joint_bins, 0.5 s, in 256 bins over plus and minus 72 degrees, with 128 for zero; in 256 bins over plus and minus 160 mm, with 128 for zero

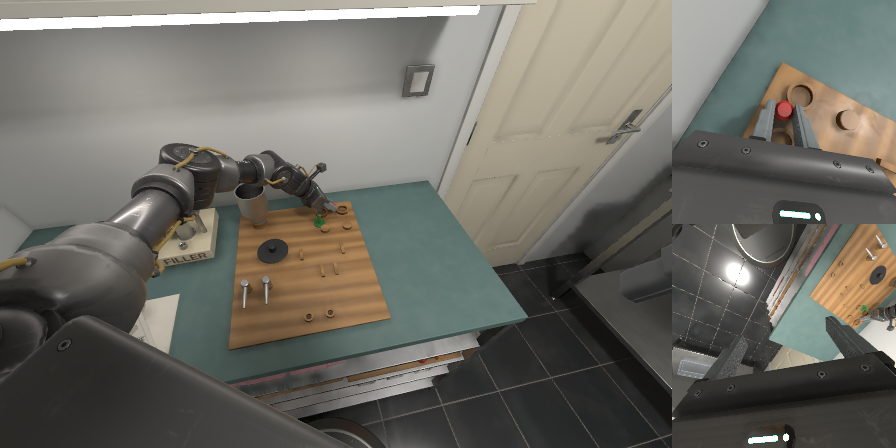R joints 151 41 -79 138 -69 59 -138, 266 -183 488, 11 16 -98, 20 96 18, 110. L joints 78 32 -112 52 -22 18 -98, 751 290 30, 47 -43 -77, -67 -74 0, 25. Torso joints 806. Base. Head 21 46. Camera 125 29 643, 64 25 -72, 36 -93 0

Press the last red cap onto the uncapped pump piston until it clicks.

128 128 128 128 128 128 128 255 145 142 129 150 116 125 130 36 128 128 128 128 128 128
